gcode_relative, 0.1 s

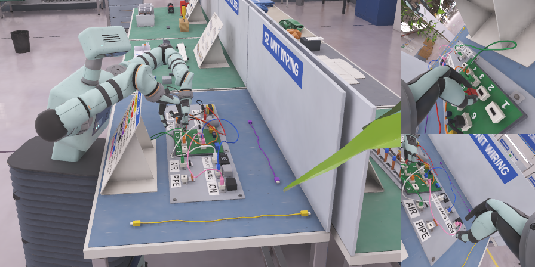R 483 -252 1054, 4 2 -100, 82 57 4, 19, tips 13 17 105, 13 61 105, 5 36 62. L 434 147 861, 0 0 -100, -26 97 0, 8, tips 12 -24 104, 13 -53 105, 5 -38 54. Base. Camera 824 -1625 1660, -16 89 -42, 99 17 -2

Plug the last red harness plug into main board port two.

T1 G91 G1 X0.0 Y0.0 Z0.0 A0.0 B0.0 C0.0 S18.5
T2 G91 G1 X-2.4 Y-0.5 Z0.2 A0.0 B0.0 C0.0 S0.0
